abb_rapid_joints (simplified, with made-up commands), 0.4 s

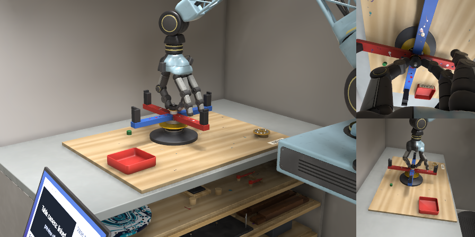R joints 16 40 37 97 -28 53 -162, 739 127 134, -1 1 -100, -97 -23 0, 24, tips 0 -25 176, 30 95 177, 0 22 178, -30 95 177. Torso joints 534. Camera -523 1038 559, 77 -57 -29, -59 -81 0
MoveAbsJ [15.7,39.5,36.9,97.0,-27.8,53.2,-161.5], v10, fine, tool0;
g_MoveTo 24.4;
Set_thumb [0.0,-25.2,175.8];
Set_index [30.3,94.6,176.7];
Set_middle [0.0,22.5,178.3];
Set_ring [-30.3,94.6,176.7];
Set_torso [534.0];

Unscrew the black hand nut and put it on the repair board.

MoveAbsJ [10.3,37.3,28.9,97.0,-21.6,51.6,-132.7], v80, fine, tool0;
g_MoveTo 27.6;
Set_thumb [0.0,-26.9,174.8];
Set_index [30.3,94.5,176.7];
Set_middle [0.0,24.3,177.7];
Set_ring [-30.3,94.5,176.7];
